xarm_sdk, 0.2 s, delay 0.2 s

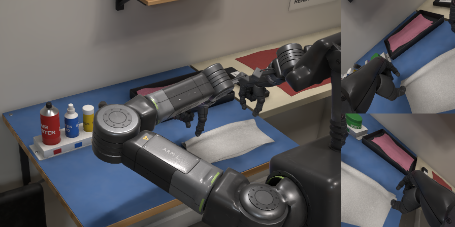R 532 -164 64, -2 3 -100, 100 3 -2, 18, tips 15 24 124, 15 69 126, 6 44 74, -10 40 66, -21 39 60. L 533 38 64, -2 -3 -100, -100 3 2, 18, tips 15 -24 124, 15 -69 125, 7 -44 74, -10 -41 66, -21 -39 59. Base. Camera -438 806 880, 69 -49 -53, -55 -83 5
right.set_servo_cartesian([531.9, -164.4, 64.0, -178.9, -1.8, 91.4])
right.set_gripper_position(156)
right.move_thumb(14.9, 24.0, 124.1)
right.move_index(15.2, 69.1, 125.6)
right.move_middle(6.2, 44.0, 74.2)
right.move_ring(-9.7, 40.2, 65.7)
right.move_little(-21.4, 38.9, 59.8)
left.set_servo_cartesian([532.8, 37.7, 63.7, 179.0, -1.8, -91.7])
left.set_gripper_position(158)
left.move_thumb(15.3, -23.7, 124.1)
left.move_index(15.3, -69.1, 125.1)
left.move_middle(6.6, -44.0, 73.9)
left.move_ring(-10.1, -40.7, 66.3)
left.move_little(-21.1, -39.4, 59.1)
base.move(0.0, 0.0, 0.0)

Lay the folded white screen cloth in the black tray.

right.set_servo_cartesian([537.2, -161.5, 46.4, -177.7, -3.3, 90.8])
right.set_gripper_position(234)
right.move_thumb(14.9, 18.5, 124.1)
right.move_index(15.2, 75.1, 125.6)
right.move_middle(6.2, 44.0, 74.3)
right.move_ring(-9.7, 40.1, 65.6)
right.move_little(-21.3, 39.1, 60.0)
left.set_servo_cartesian([537.8, 36.0, 46.7, 177.8, -3.5, -90.8])
left.set_gripper_position(223)
left.move_thumb(15.3, -18.8, 124.1)
left.move_index(15.3, -75.1, 125.1)
left.move_middle(6.5, -44.2, 74.0)
left.move_ring(-10.1, -40.7, 65.8)
left.move_little(-20.8, -39.5, 59.3)
